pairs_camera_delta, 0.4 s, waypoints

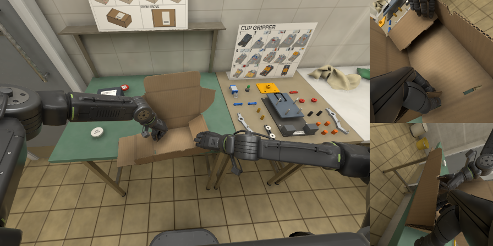R 93 88 614, 9 14 99, -98 -18 11, 69, tips 12 -1 104, 18 83 105, 3 79 105, -11 79 102, -23 80 90. L -123 67 684, -32 66 68, -86 10 -51, 0, tips 15 -30 104, 18 -42 105, 4 -42 104, -10 -41 102, -23 -39 92. Base. Camera 1435, 0 -64 -77

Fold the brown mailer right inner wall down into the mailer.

R: position x=-4 y=-15 z=+12 rotation rx=-13.6 ry=-9.1 rz=-4.1 grip=-3 thumb thumb_x=+0 thumb_y=+3 thumb_z=+0 index index_x=+0 index_y=-3 index_z=+0 middle middle_x=+0 middle_y=-1 middle_z=+0 ring ring_x=+0 ring_y=-2 ring_z=+0 little little_x=+0 little_y=-2 little_z=+1 | L: position x=-6 y=+9 z=+9 rotation rx=-1.9 ry=-1.1 rz=+0.9 thumb thumb_x=-1 thumb_y=-16 thumb_z=-5 index index_x=-1 index_y=+8 index_z=-4 middle middle_x=+0 middle_y=+1 middle_z=+0 ring ring_x=+0 ring_y=+0 ring_z=+0 little little_x=+0 little_y=+0 little_z=+0 | base forward=+0 left=+0 turn_left=+0.0
